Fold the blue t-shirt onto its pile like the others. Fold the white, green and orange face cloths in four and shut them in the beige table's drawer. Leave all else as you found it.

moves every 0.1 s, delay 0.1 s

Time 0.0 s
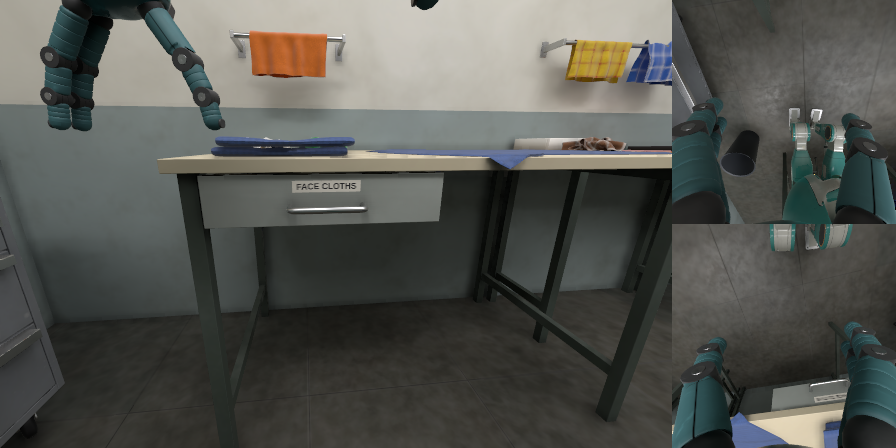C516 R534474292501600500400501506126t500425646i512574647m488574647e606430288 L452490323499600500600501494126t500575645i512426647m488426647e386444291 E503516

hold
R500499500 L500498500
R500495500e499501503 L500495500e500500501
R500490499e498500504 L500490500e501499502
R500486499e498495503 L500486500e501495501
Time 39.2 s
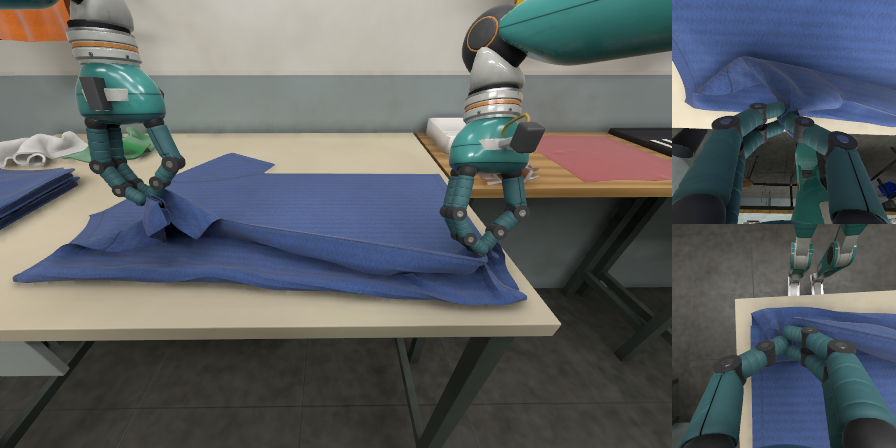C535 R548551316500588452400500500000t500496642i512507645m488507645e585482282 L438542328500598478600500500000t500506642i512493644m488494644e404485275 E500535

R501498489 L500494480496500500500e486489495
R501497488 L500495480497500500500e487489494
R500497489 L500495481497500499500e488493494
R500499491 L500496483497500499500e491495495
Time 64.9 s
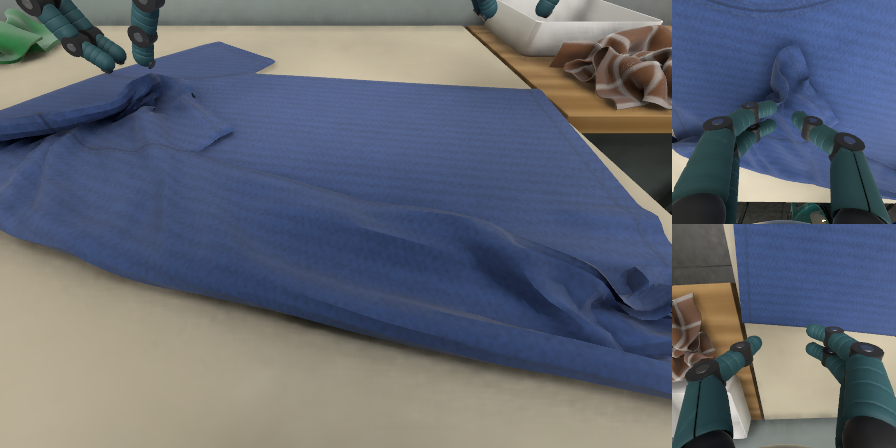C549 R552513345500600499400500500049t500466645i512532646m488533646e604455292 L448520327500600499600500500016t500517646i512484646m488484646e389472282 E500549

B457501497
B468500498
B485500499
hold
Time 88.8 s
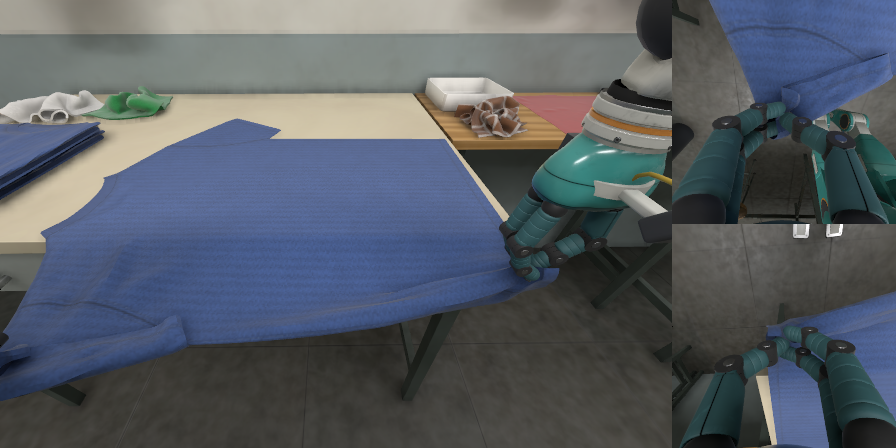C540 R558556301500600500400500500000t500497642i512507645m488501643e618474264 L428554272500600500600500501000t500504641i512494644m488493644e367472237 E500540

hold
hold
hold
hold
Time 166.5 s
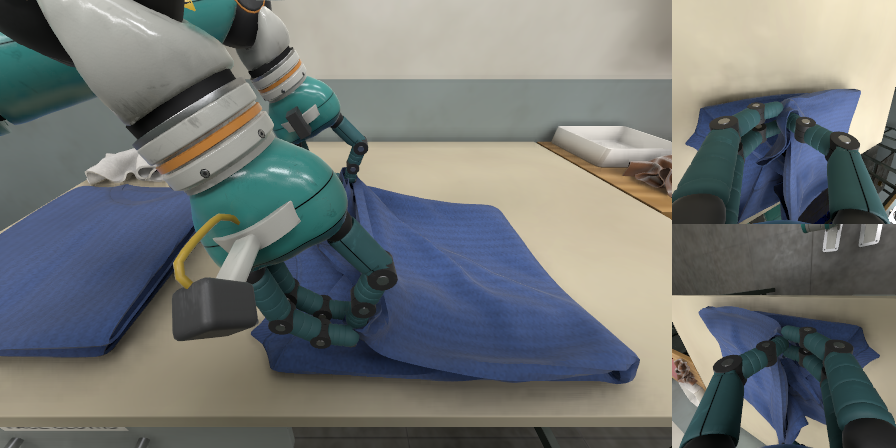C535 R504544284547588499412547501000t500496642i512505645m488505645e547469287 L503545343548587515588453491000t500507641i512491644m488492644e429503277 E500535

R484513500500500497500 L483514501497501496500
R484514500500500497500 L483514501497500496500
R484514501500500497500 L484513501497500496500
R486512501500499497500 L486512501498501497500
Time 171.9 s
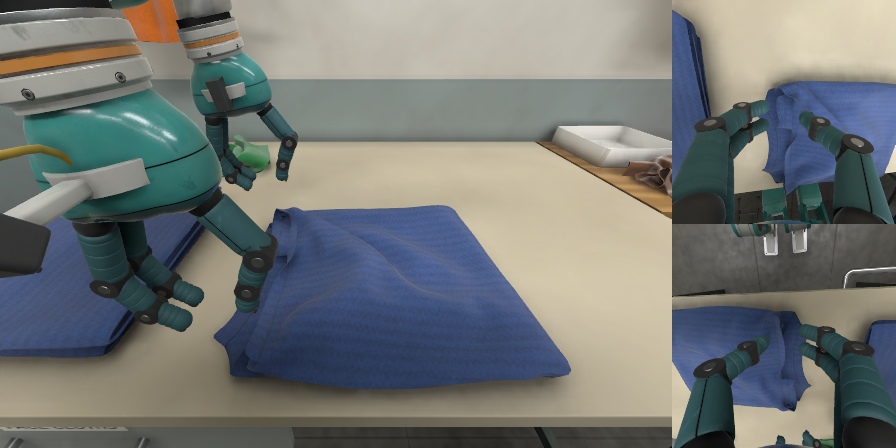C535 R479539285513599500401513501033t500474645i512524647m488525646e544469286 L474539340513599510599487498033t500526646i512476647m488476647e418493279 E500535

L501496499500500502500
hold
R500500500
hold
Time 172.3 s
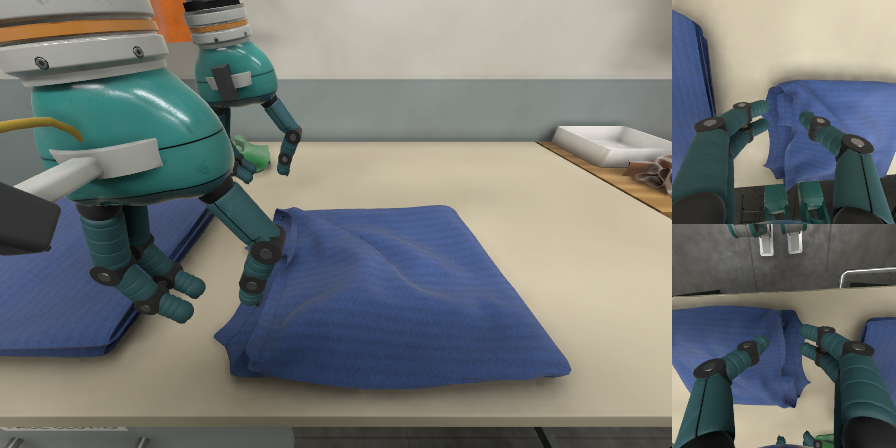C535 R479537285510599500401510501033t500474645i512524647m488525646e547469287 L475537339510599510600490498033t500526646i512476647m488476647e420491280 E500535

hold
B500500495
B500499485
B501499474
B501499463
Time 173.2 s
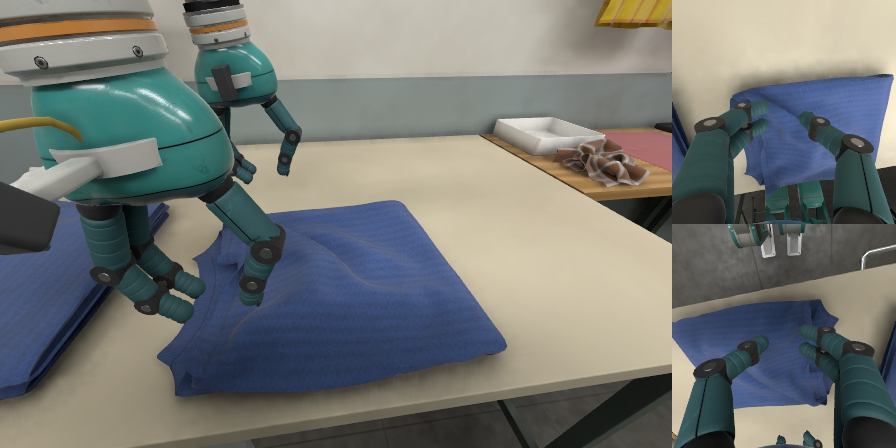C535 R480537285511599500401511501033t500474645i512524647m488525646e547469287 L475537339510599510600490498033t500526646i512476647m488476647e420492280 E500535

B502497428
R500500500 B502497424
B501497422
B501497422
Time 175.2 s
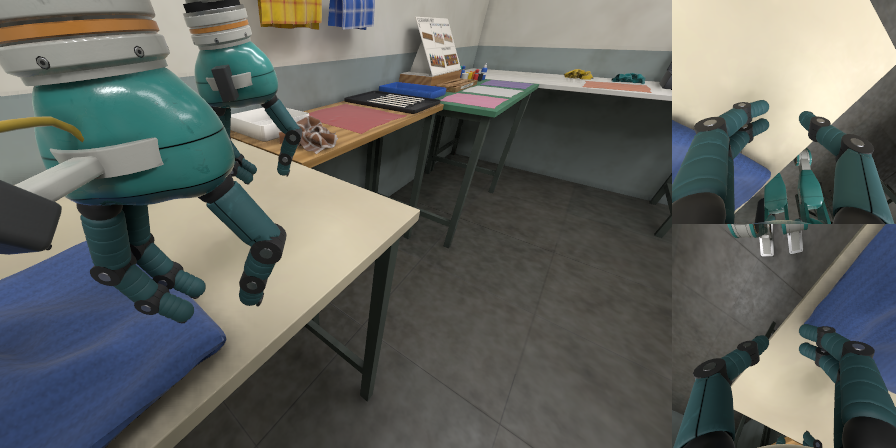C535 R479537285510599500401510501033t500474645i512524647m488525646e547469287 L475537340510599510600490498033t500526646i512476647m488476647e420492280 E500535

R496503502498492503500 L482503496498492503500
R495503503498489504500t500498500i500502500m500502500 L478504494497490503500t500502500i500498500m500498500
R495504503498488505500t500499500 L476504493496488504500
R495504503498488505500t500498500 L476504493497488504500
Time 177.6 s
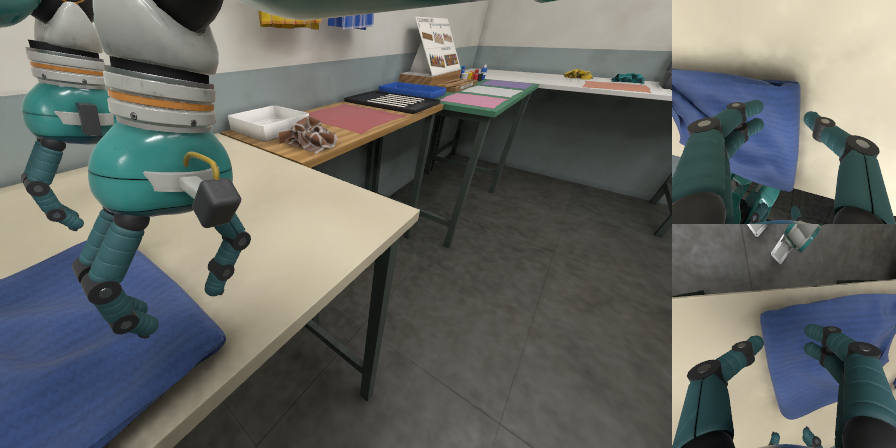C535 R467546291483597481436475427045t500468646i512530647m488530647e549481285 L424546325484597482564524573045t500531646i512469647m488469647e397486271 E500535

R500501500
R500503500 L500503500
R500506500 L500507500499500501500
R500509501499500501500 L499511499
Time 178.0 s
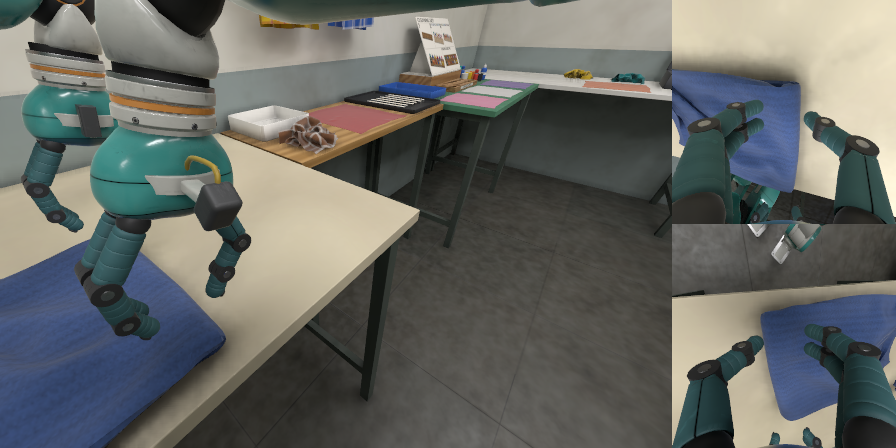C535 R467546291484597481436475427045t500468646i512530647m488530647e549481285 L424547325484597482564525573045t500531646i512469647m488469647e397486271 E500535

R499512501 L499512499499500501500
R499513501 L499513498
R499513501499500501500 L499513499499500501500
R500513501 L499514499
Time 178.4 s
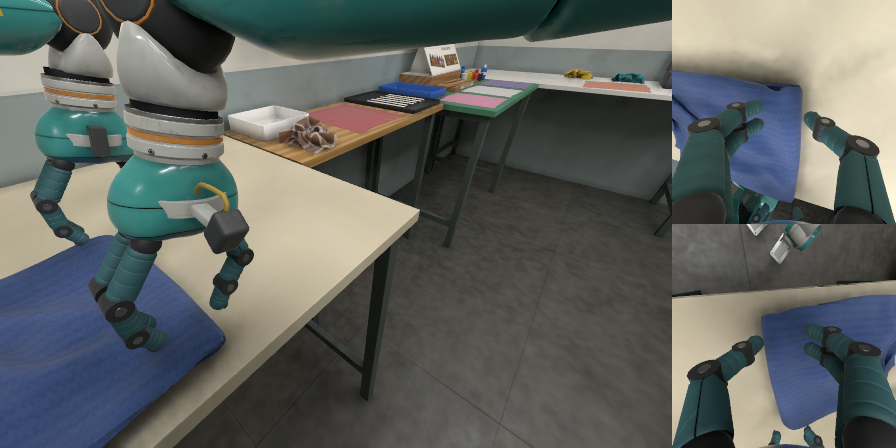C535 R467552291483596480437473427045t500468646i512531647m488530647e549484284 L423552324482596480563527573045t500531646i512469647m488469647e398488271 E500535

R500513501 L499514499
R500512501500500501500 L499514499499500501500
R500512500499500501500 L499514499
R500511500 L499511499
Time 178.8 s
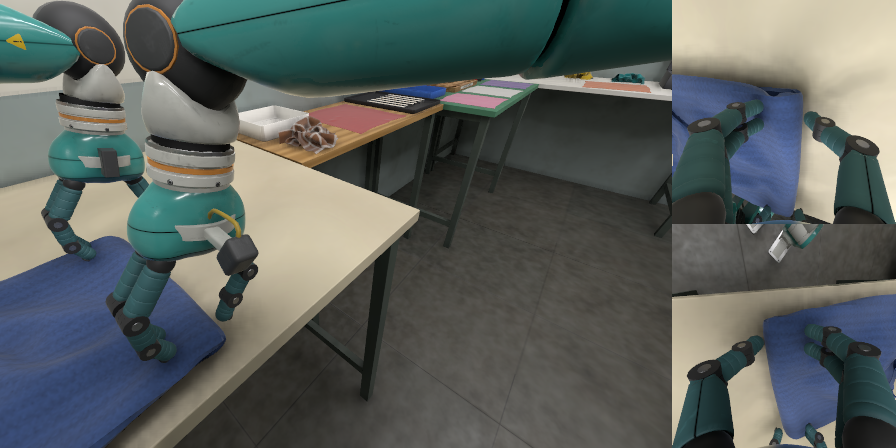C535 R467557291481596479437472428045t500468646i512531647m488530647e549488283 L423558324481596478563529572045t500531646i512469647m488469647e400490271 E500535

R499509501 L499508499
R500506501 L499506499499500501500
R500504500499500501500 L500505500
L500504500t500501500
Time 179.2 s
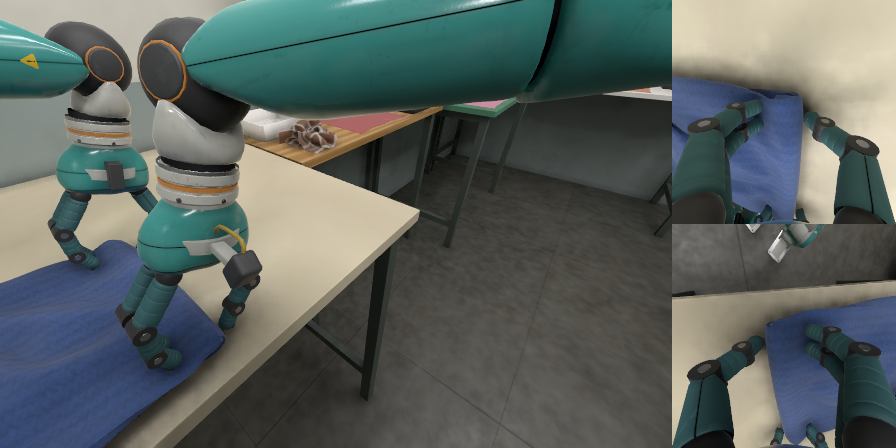C535 R467560292481596478437471428045t500469645i512531647m488530647e548490282 L422561323481596478563530572044t500531646i512469647m488469647e401492271 E500535

Lt500502500i500500499
Lt500503500
Lt500504500
R500502500500500500500t500499501
Rt500498501 Lt500504501
hold
Lt500505502
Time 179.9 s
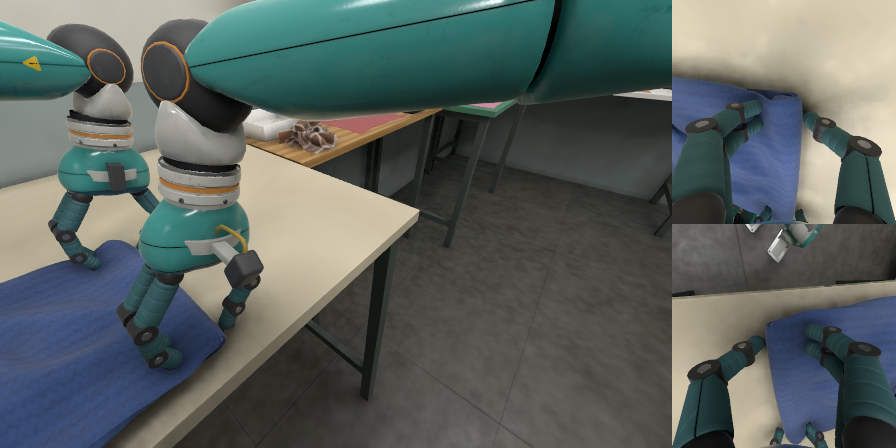C535 R467560292481596478437471428045t500469645i512531647m488530647e548490282 L422562324481596478563529572044t500530645i512469646m488469647e401492271 E500535

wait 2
R499503499498500501500t500499500i500499500 L499503499498500501500t500502501i500502500m500502499
R499503499497500503500t500504499i500496499m500496499 L498503498497500503500t500496500i500504500m500505499
R498503498496500504500t500513497i500490498m500490498 L498503498496500504500t500486496i500511498m500512497
R498503498496500503500t500518496i500487497m500487497 L497504497495500504500t500476492i500518495m500519495
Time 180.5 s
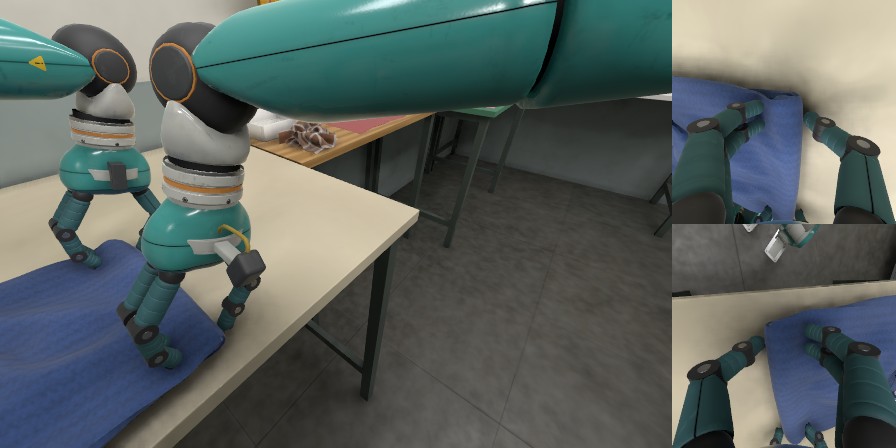C535 R467561291479595476438468428041t500471645i512529646m488529646e548491282 L422561323479595476562532572040t500529645i512471646m488472646e402492272 E500535

R498501498496500503500t500524491i500480494m500480494 L497503498496500503500t500472489i500522493m500522493
R498500499496500504500t500524490i500479493m500480493e503501499 L499499499497500503500i500518495m500518495
R499501499497501503500t500515494i500485496m500485496 L500500498497500503500t500490497m500511497
R500501499497500503500t500507499i500492499m500491499 L499502499496500503500t500496500i500507499m500508499
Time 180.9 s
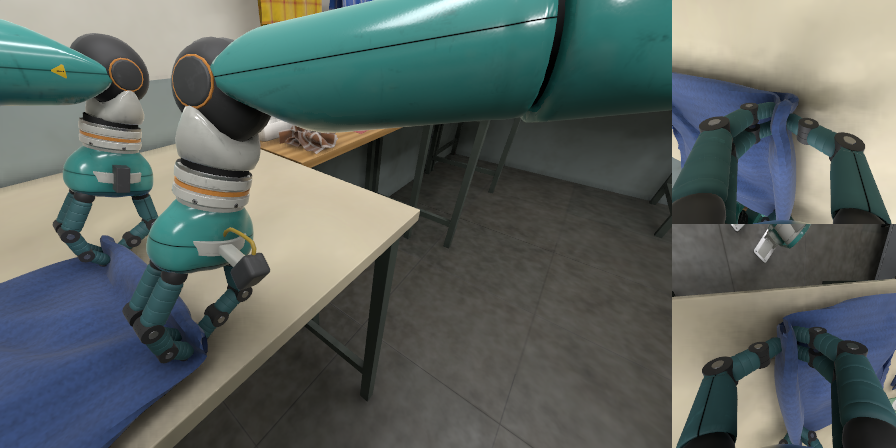C535 R466561290474592470440461431005t500491639i512513642m488514642e549493282 L421562322474592471560539570005t500508639i512486643m488487643e405492274 E500535

R499502499496500503500t500504500i500494500m500493500 L498503499496500503500t500498501i500505500m500506499
R499503499496500503500t500506499i500493499m500493499 L499503498497500503500t500496500i500506499m500507499
R498502498497500503500 L499503498497500503500
R499502498497500503500t500508497i500492497m500491497 L498503498496500503500t500492498i500508498m500509497
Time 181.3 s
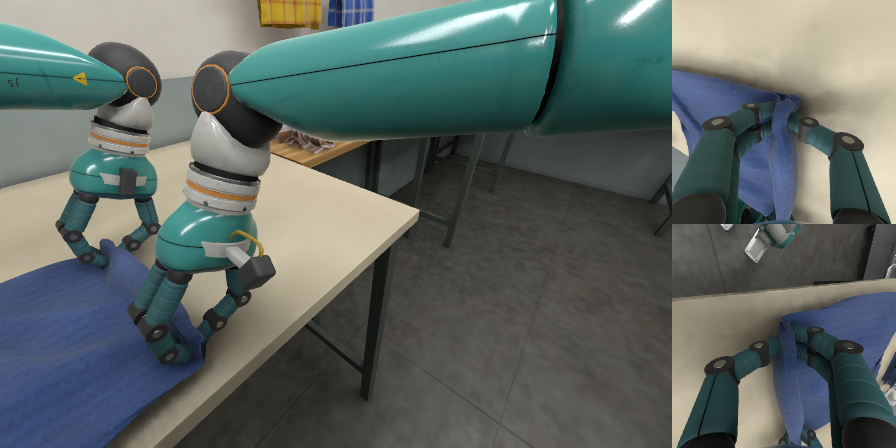C535 R465561290470589466442454433006t500490641i512513645m488514645e550495281 L421562322470589466558545567006t500510641i512486644m488487645e409492275 E500535

R499503498496500503500t500509497i500491497m500490497 L498504498496500503500t500490496i500511497m500512496
R499503498497500502500t500512496i500489496m500488496 L498504498497500503500t500487494i500514495m500514494
R498503498498500501500t500518491i500483493m500482493 L498504498498501502500t500483492i500517493m500518493
R499503499498500501500
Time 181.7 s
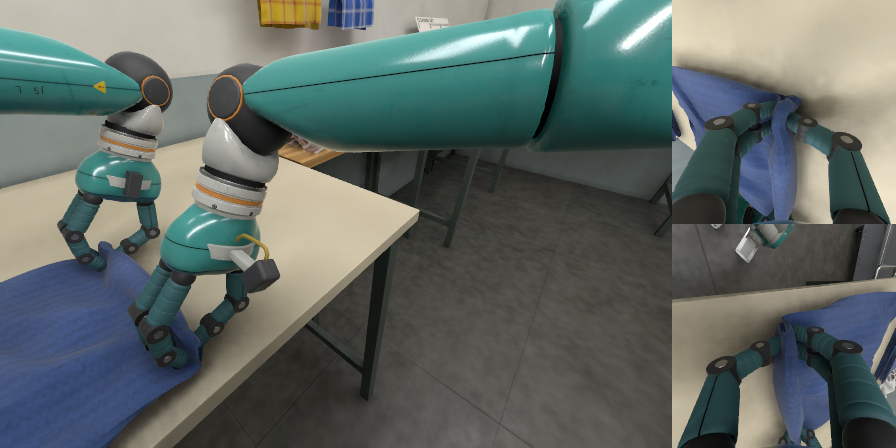C535 R465562289466586462444449435005t500491642i512513645m488514645e550497280 L420563321466586461556551565004t500508641i512487645m488487645e413492277 E500535

Rt500516492 L498504499499500501500t500484492
Rt500515493i500485494m500484494 Li500516494m500517493
Rt500514493 Lt500486493i500515494
Rt500518490i500482492m500481492 Lt500483491i500518493m500519492
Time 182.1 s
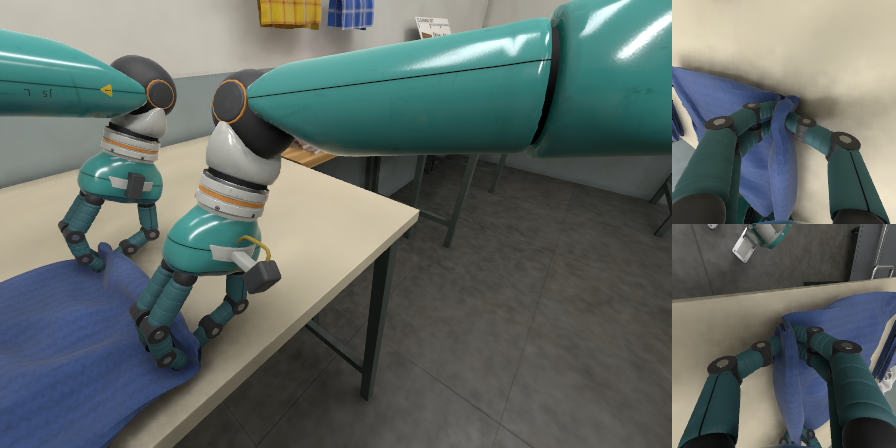C535 R465562289465585461444448436004t500492642i512512645m488514646e550498280 L420563321465585460556553564004t500507641i512487645m488487646e414493278 E500535

Rt500519489i500481491m500479491 Lt500482490i500519492m500520491
Rt500520489i500480491
Lt500481490
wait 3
Lm500521491
hold
hold
R498499498502500498500 L498500498502500498500
R497496497503500497500 L497497497504500497500i500520491
R496492496505500495500 L495494496505500495500
R496489495507500494500 L495490495506500494500
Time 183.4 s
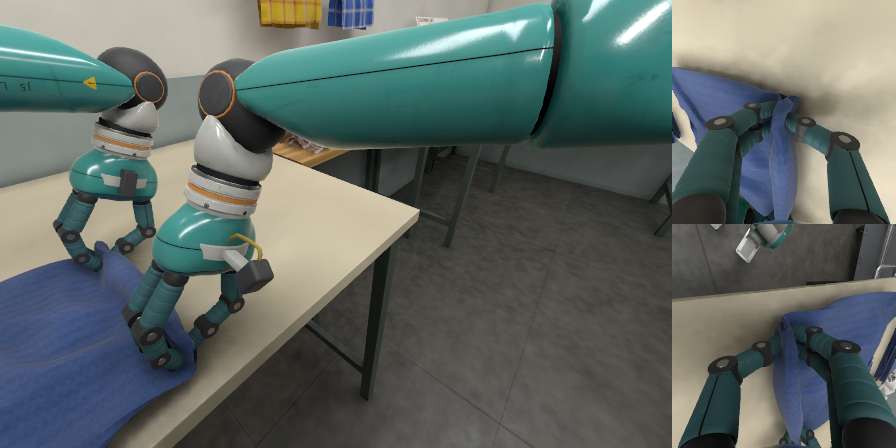C535 R464561288468587463443451434004t500492642i512512645m488513646e550496280 L420562320468587464558548566004t500508642i512487645m488488646e410492276 E500535

R496487494507500494500 L495487495507500493500t500480489
R496487495507500494500 L496487494507500493500
R495488494507500493500 L496487495507499494500
R495488494507500493500t500521488 L496488495507499494500
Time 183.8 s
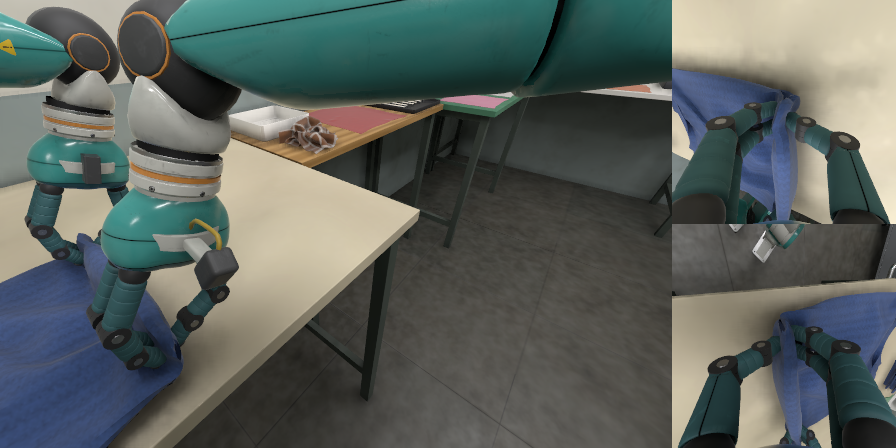C535 R462555286477594474439465429004t500491642i512512645m488513646e548490282 L418556318477594474562535570004t500508642i512487645m488488646e398490270 E500535

R495488494507500494500 L496488495507500493500
R496489494507500494500m500480491 L496489495507500493500m500521490
R496490496506500495500 L496490496506500494500
R497492497504500496500 L497492497504500496500
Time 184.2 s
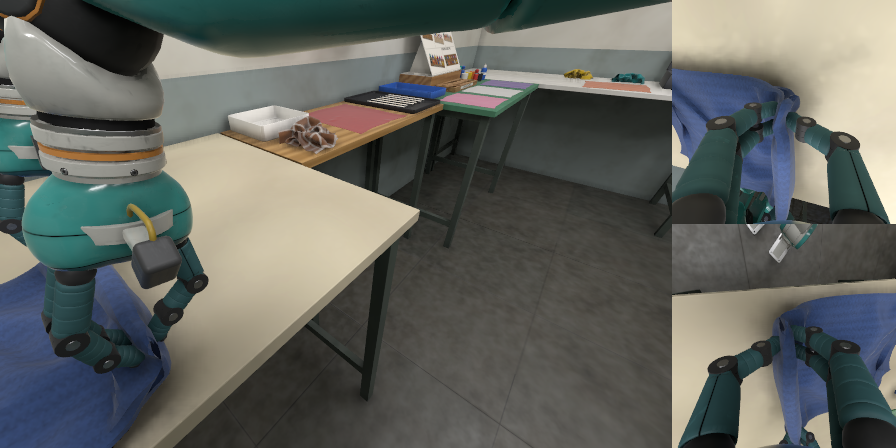C535 R461550284486598484436479426004t500491642i512511645m488512645e543483283 L416551317486598484564521574004t500509642i512488645m488488646e388487263 E500535

R498495497503500497500 L498495498503500497500t500479488
R499497498502500498500m500480491 L499497499502500498500
R499498499501500498500
hold
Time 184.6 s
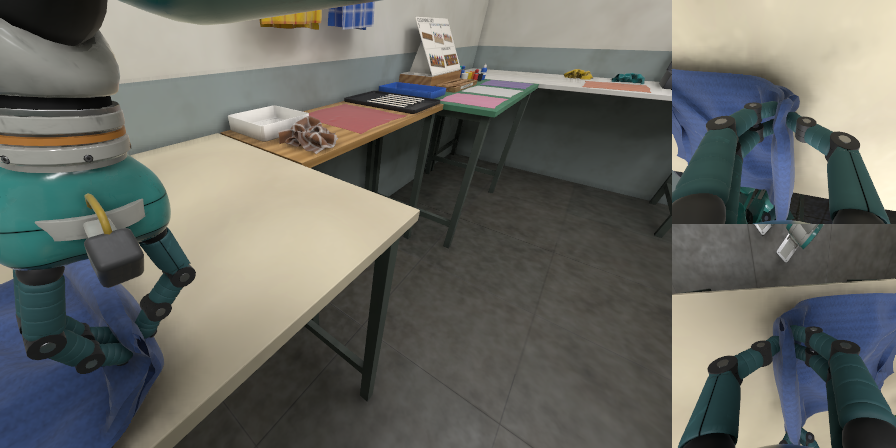C535 R460548283490599489435485426004t500491643i512511645m488512645e540480284 L416549316490599489565515574004t500509642i512488645m488488646e384486259 E500535

R500501500500500500500
L500500500
hold
Le498495500
Le497488502
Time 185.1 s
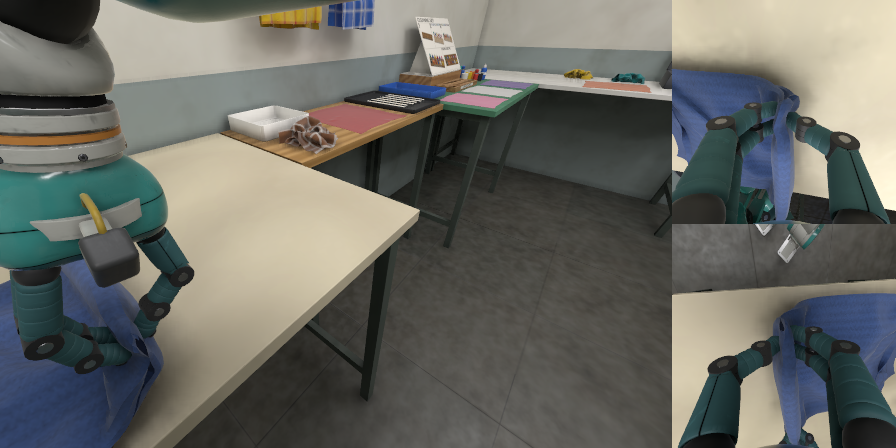C535 R460548283490599489435485425004t500491643i512511645m488512645e539480283 L416549316490599489565515574004t500509642i512488645m488488646e384486259 E500535

Le497484502
L500500500e498483503
R500499500 L499500499500500499500e498483502
R498496497502500498500 L498497497501500498500e494487496
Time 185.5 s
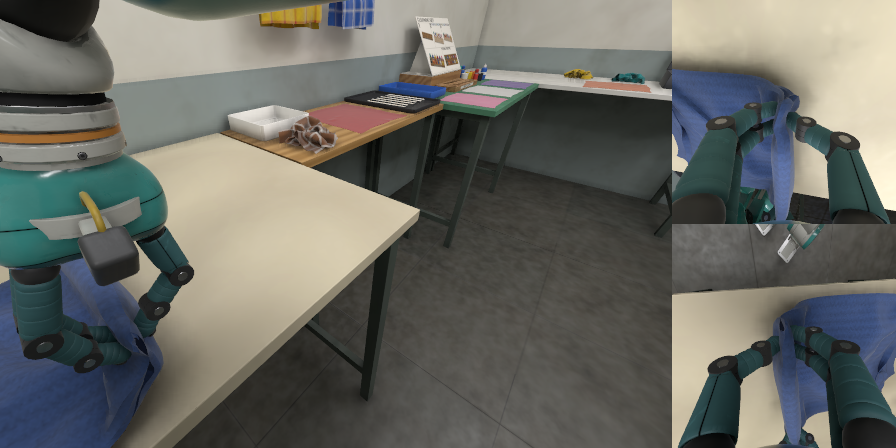C535 R460548283490599489435485425004t500491643i512511645m488512645e539480284 L416548316489599489565515574004t500509642i512488645m488488646e383479260 E500535

R495491493504500497500 L496490496504500496500
R491485489506500495500e482481497 L494485493506500494500
R489479487508500493500 L493480491508500493500
R488476487509500492500i500481491 L492476491509500492500
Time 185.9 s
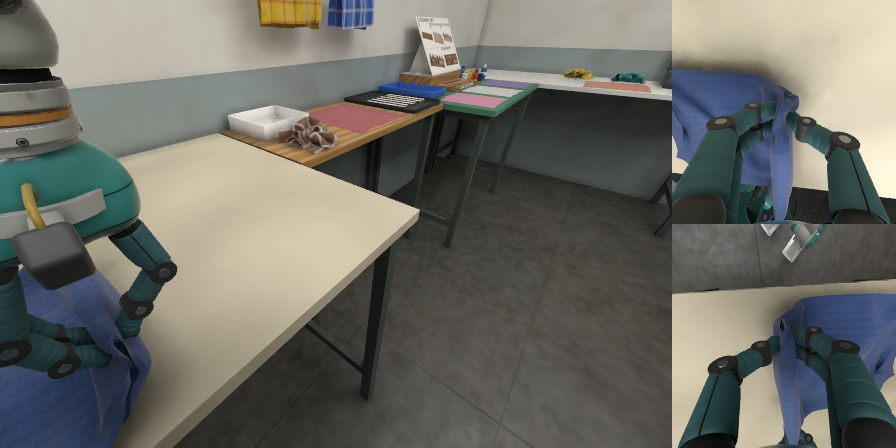C535 R458544281495600494434492425004t500491643i512511645m488512645e535475283 L414545314495600494566508575004t500509642i512488645m488488646e378474256 E500535

R489477487509500492500 L493476491509500492500
R491475489509500492500t500522487 L494475493509500492500
R492474491509500491500i500481491 L495474494509500491500
R494474492509500491500 L496473495509500491500
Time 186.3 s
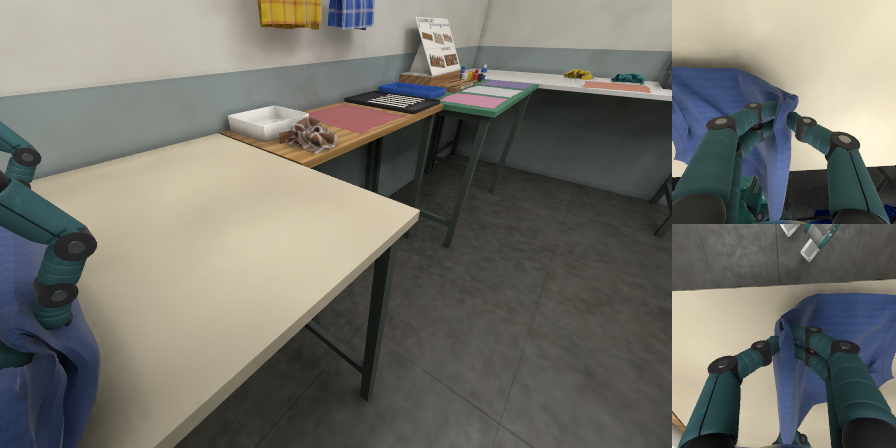C535 R453533276507599508435511425004t500490643i512511645m488512645e523465279 L412534311506599508566490575004t500509643i512488645m488489646e369466243 E500535

R495473494509500492500 L496472496509500492500
R497472496509500493500 L497472498509500492500
R499472498508500493500t500523487 L499472499508500492500
R500473499508500493500e486476487 L500472499507500493500t500478487
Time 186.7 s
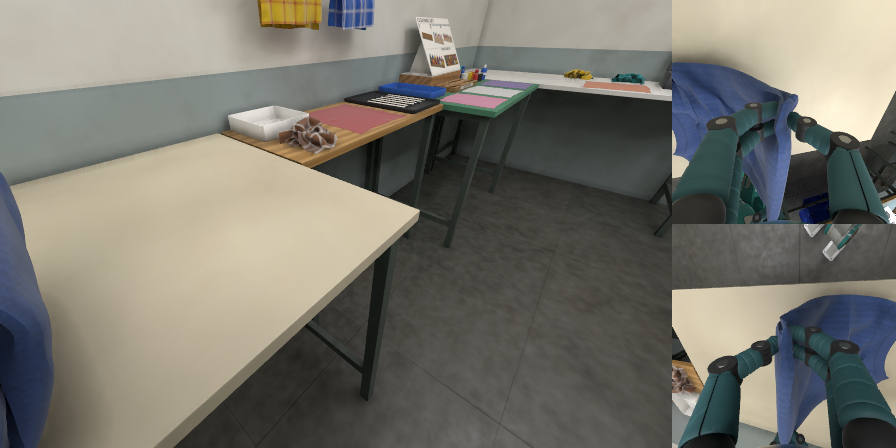C535 R451521274519596522437529428004t500490643i512511645m488511645e513456273 L410522310519596522563471572004t500509643i512488645m488489646e365457231 E500535

R500472500507500493500e487469485 L500472500507500493500
R501472500507500494500e488469484 L500472500507500494500
R501472500507500494500m500481491e490470482 L500472500507500494500
R501472501507500494500e490471481 L501472500506500494500
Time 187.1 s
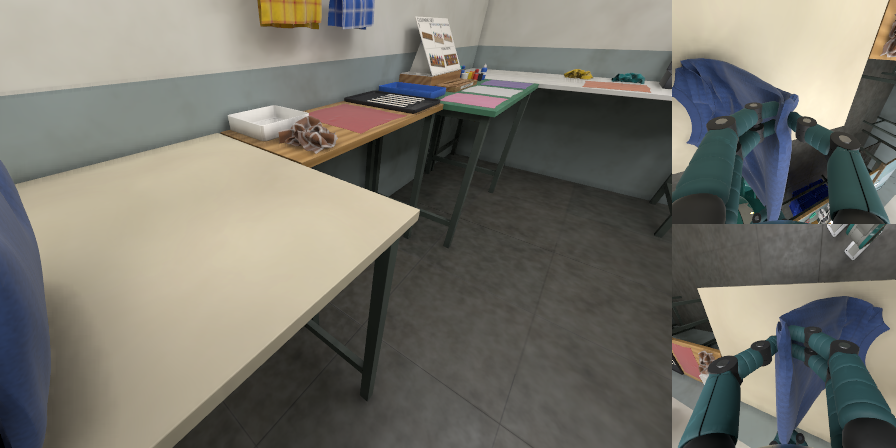C535 R452508274528590532441543432004t500490643i512510645m488511645e508444267 L411509310528590532560457568004t500509643i512488645m488489646e364449223 E500535

R502473501506500494500e491472480 L501473500506500494500
R502473501506500494500e491471478 L502472501507500494500
R502471501507500494500e491473476 L502471501507500494500
R503473501508500494500e492478477 L502473501507500493500
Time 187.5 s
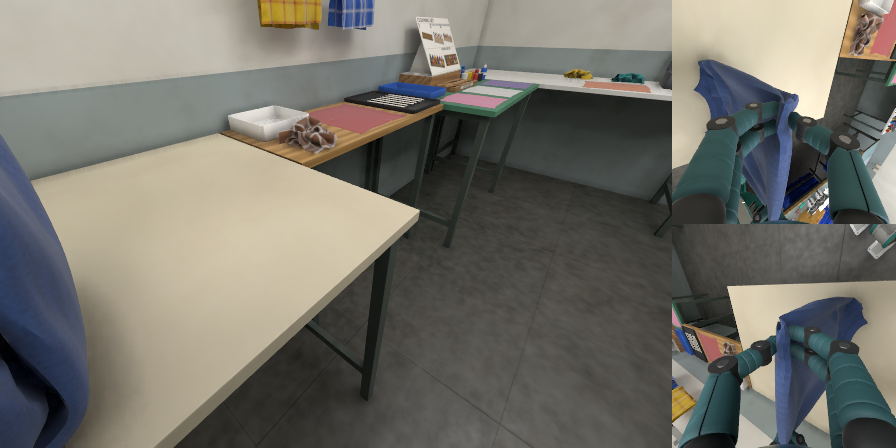C535 R452496274536584541445554437004t500490644i512510645m488511645e504431258 L411496310535584541555446563004t500509643i512489645m488489645e365442216 E500535

R503472502508499494500e494479478 L502471503508498493500
R507475505507496495500e500482488 L505475503507496494500
R511477509506494496500e510482498 L509477504506494496500
R514478513505494497500 L511478506505494497500
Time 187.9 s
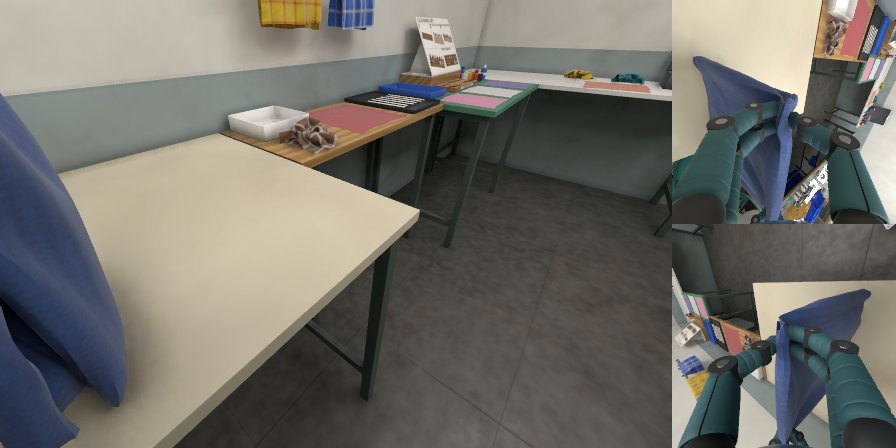C535 R455484276541576551452566442003t500490644i512510645m488511645e503422250 L413485311542575551548434558004t500510643i512489645m488489645e366436211 E500535

R516482515504494497500 L512483507503495497500
R517483515504494497500 L512483508504495497500
R518485516503495498500 L512485508504495498500
R518487517503496498500 L513487508503495498500
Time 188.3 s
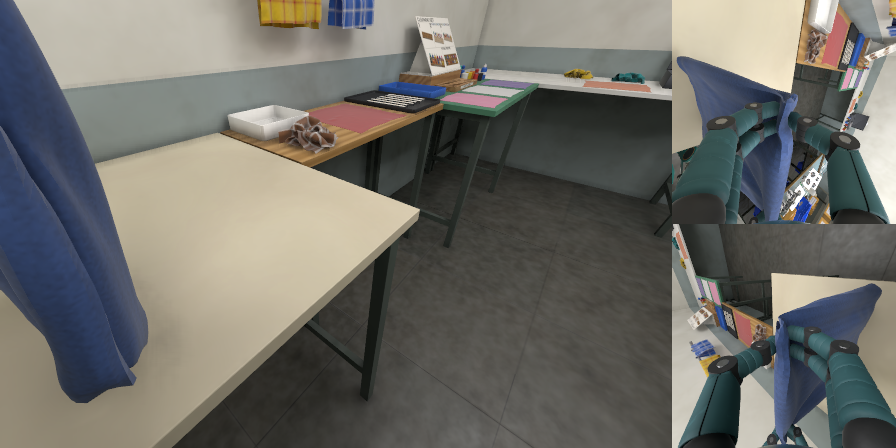C535 R461475282539570560460571442003t500490644i512510645m488511645e510414252 L418476315540570559540429557004t500510643i512489645m488489645e366435211 E500535

R519488517503496498500 L514488508503495498500
R519489517503495498500 L514489508503496498500
R519489517503495498500e522487504 L514489508503496498500
R520490518503496498500 L514491508503495498500
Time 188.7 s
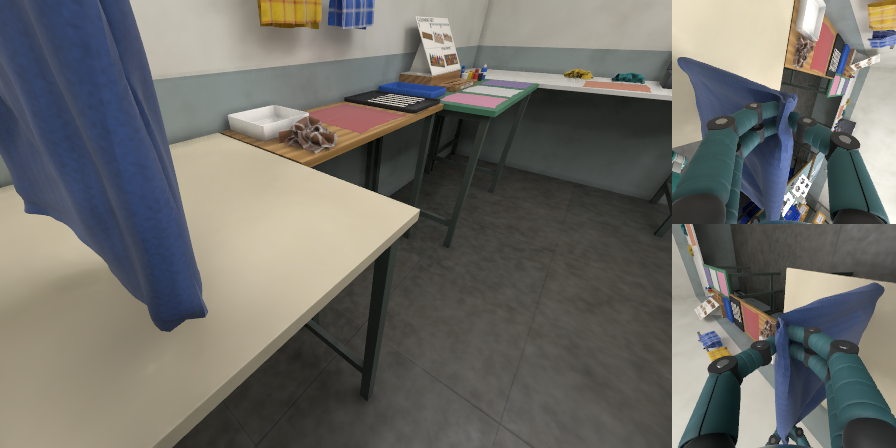C535 R470469290537566565466575443003t500490644i512510645m488511645e519409256 L424470318537566565534425557004t500510643i512489645m488489645e365439216 E500535

R520491518503496498500 L514491508503495498500
R521495519503496498500 L515495509502496498500
R520494519504495498500 L516494509503496498500
R521495518504495498500 L516495509503495498500
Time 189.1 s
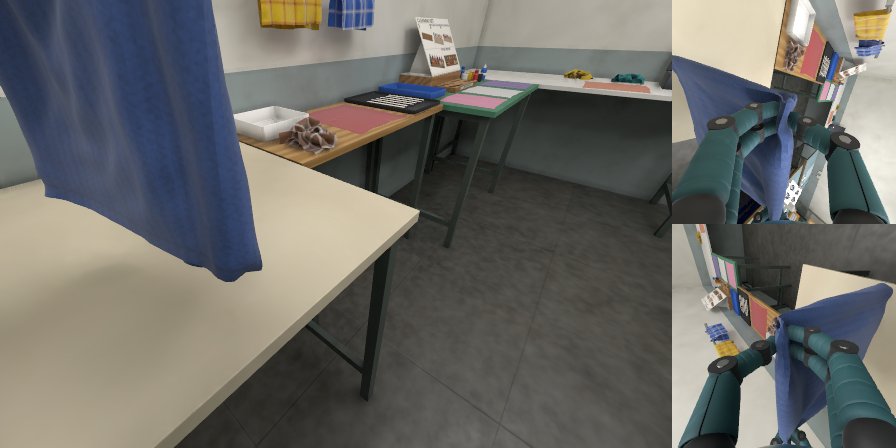C535 R479466298534562570472578444003t500490644i512510645m488511645e529405258 L430467322534562570528422556004t500510643i512489645m488489645e365445224 E500535

R521496518503495498500 L516497508503495498500
R521497518503495498500 L517499508503495499500i500518492
R522498519503494499500 L517499509503494499500
R522499519503494500500e529495504 L518499509503494499500
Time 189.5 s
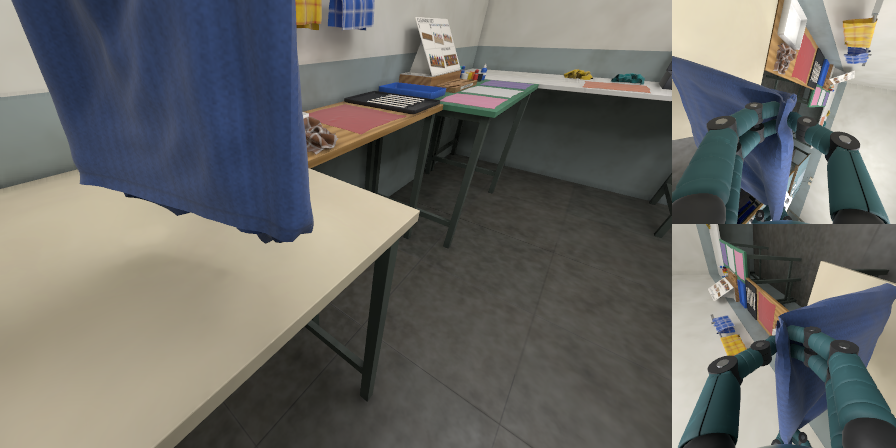C535 R488464306530558576479582446003t500490644i512510645m488511645e539403261 L437465326530558576522419554004t500510643i512489645m488489645e367450233 E500535

R522499518502494500500e529500507 L519500508502494500500e510506526
R522499518502494499500e530504509 L519500507502494500500
R522499518503494499500 L519498507503494500500
R522500518503494499500 L520500508502494500500
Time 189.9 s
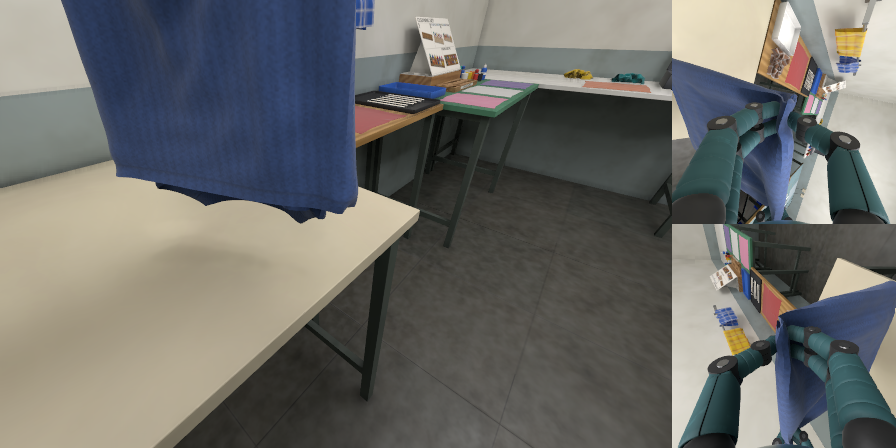C535 R497464314523555580484584447003t500490644i512510645m488511645e553403264 L445464330523555580516416553003t500510643i512489645m488489645e371453245 E500535

R522499518502494500500 L520500508502494499500
R522499519502494500500 L520499508502494499500
R522500519502494499500 L520500507502494500500
R522499518502494499500 L521500507503494500500
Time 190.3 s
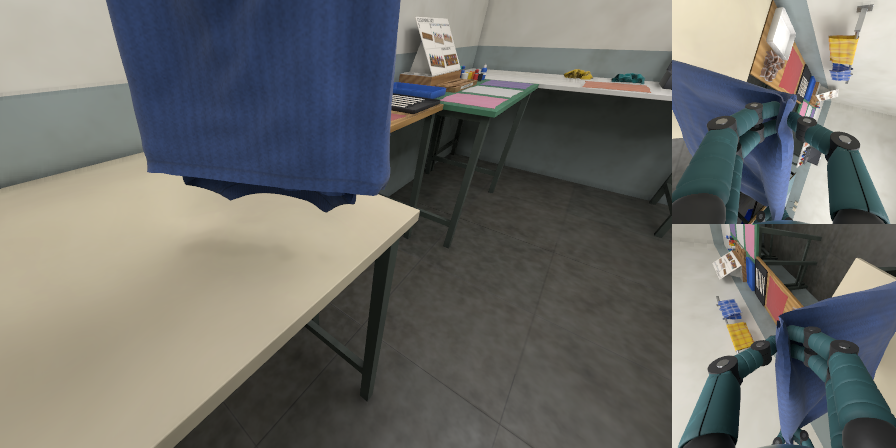C535 R507463323516552584489585449003t500490644i512510645m488511645e566404266 L454464334516552584511415551003t500510643i512489645m488489645e379456257 E500535

R523499518503495500500 L521500507503494499500
R523500518503495500500 L521500507502495499500e522496521
R522500518502495500500 L521499507502495500500e523494520
R522500518502494499500 L521499507502495500500e525498520
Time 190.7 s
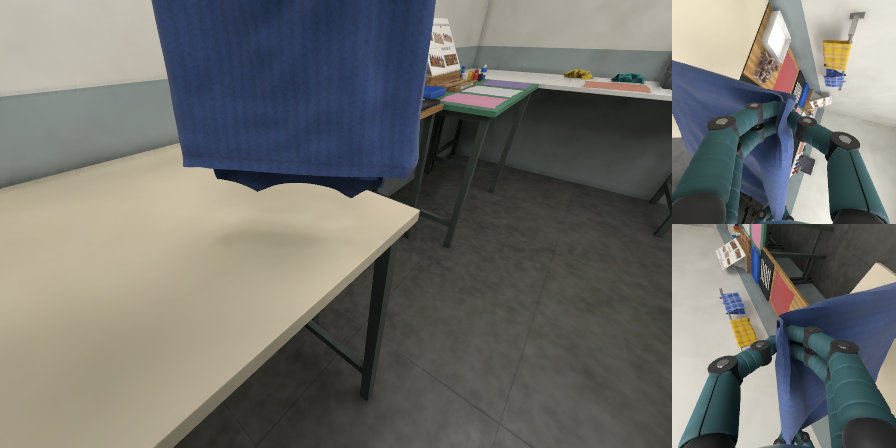C535 R517463331509549587494587451003t500490644i512510645m488511645e579407265 L463464337509549587506413549003t500510643i512489645m488489645e389456268 E500535

R522499517503494499500 L521500507502495500500e526500519
R519500515502496500500 L518500506502495500500e523500515
R515500512501497500500 L514500505502496499500
R511498509501497500500 L510500503501498499500
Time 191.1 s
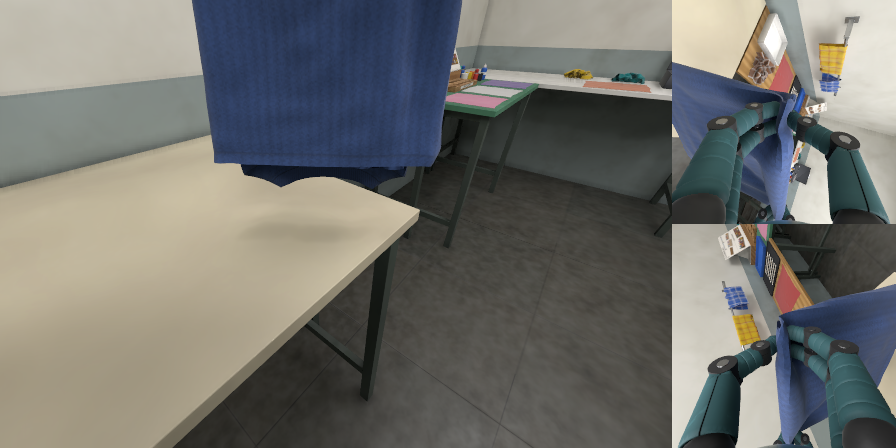C535 R526463338503547588498588453003t500490644i512510645m488511645e590411264 L471464340502547588502412547003t500510643i512489645m488489645e399456276 E500535

R508501506501498499500 L507501502500498500500
R504500503 L504499501
hold
hold
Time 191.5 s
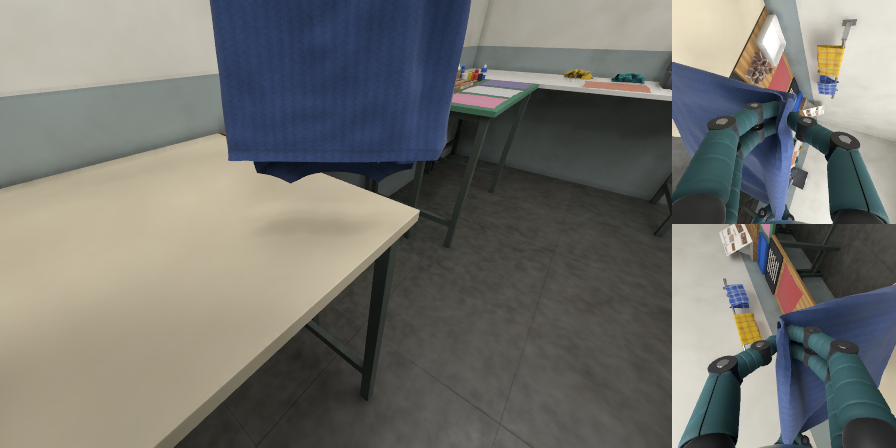C535 R530463341500546589500589454003t500490644i512510645m488511645e594412262 L475464341500546589500411546003t500510643i512489645m488489645e404456278 E500535

hold
L500500500
hold
R499500500
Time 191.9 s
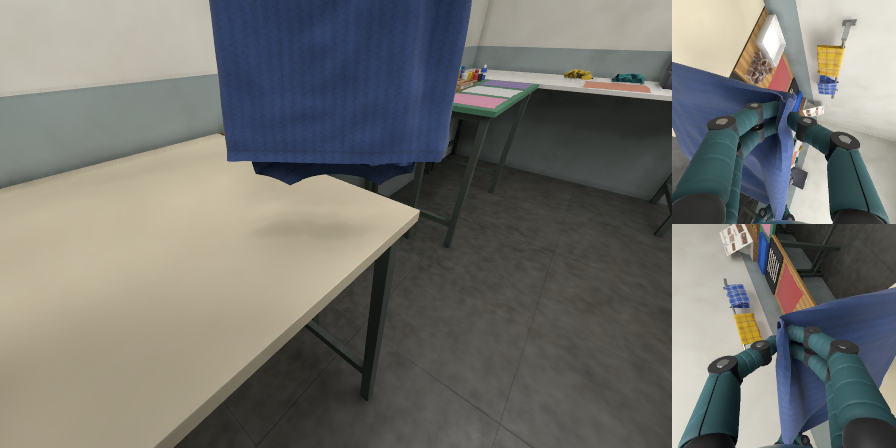C535 R529463341501545589500589455003t500490644i512510645m488511645e594412263 L475464342500546589500411546003t500510643i512489645m488489645e404456278 E500535

hold
hold
hold
hold
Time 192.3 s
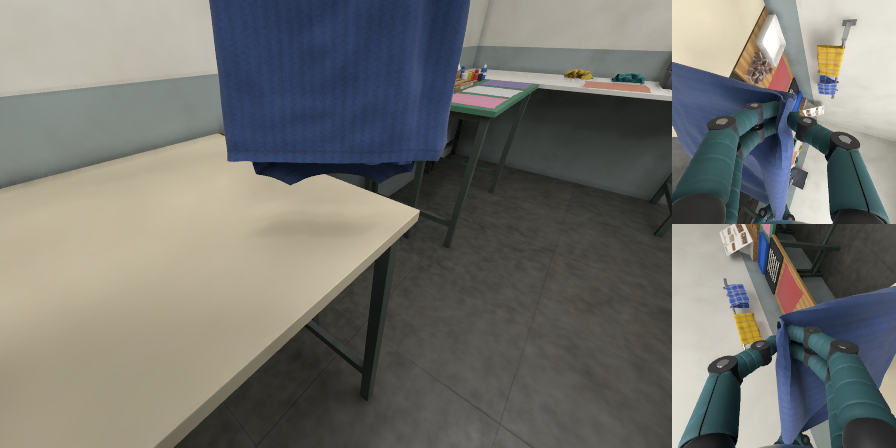C535 R529463341501545589500589455003t500490644i512510645m488511645e594412263 L475464342500546589500411546003t500510643i512489645m488489645e404456278 E500535

hold
hold
B499501502
B496504507
B491508514
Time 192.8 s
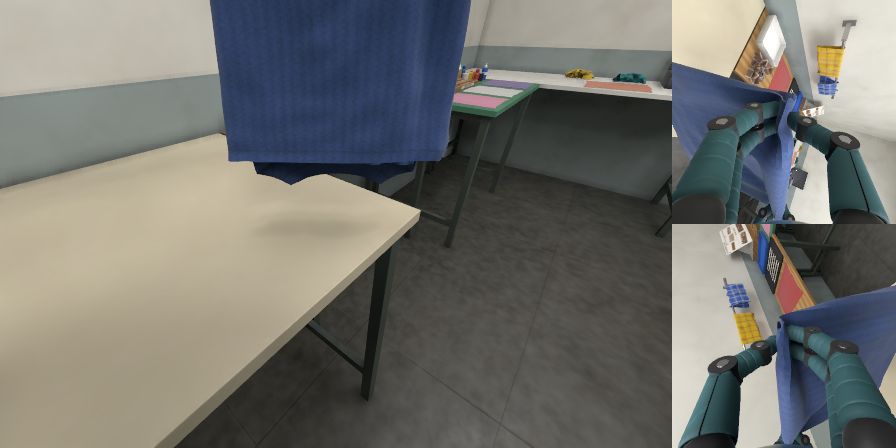C535 R529463341500546589500589454003t500490644i512510645m488511645e594412262 L475464342500546589500411546003t500510643i512489645m488489645e404456278 E500535

B486513521
B482517528
B478520535
B475523540
